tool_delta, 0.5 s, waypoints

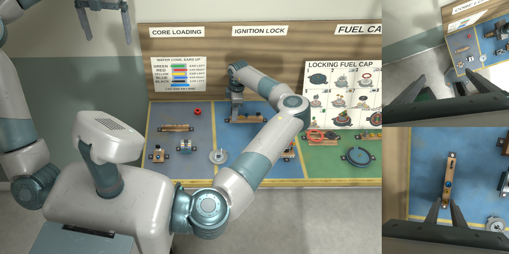R 170 1096 1019, 0 100 0, 0 0 -100, 30. L -286 633 949, 0 100 0, 98 0 -19, 128. Base. Camera 1133, -2 75 66, 100 2 0

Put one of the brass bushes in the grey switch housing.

R500500491500500500470 L500500500500500500500 B500500500
